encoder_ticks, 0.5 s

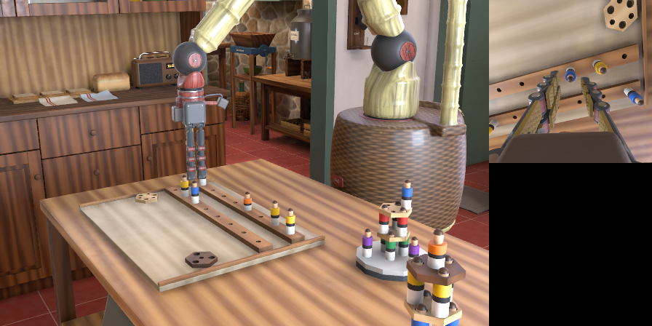R joints -8 27 31 78 0 44 8, 660 91 114, 0 0 -100, 0 -100 0, 34. Torso joints 268. Base. Camera 981 1479 537, -30 -91 -28, -95 32 -2
1957,2351,2402,2937,2053,2545,2137,34,268,0,0,2048

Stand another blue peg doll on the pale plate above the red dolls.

1957,2383,2416,2926,2052,2511,2138,34,268,0,0,2048
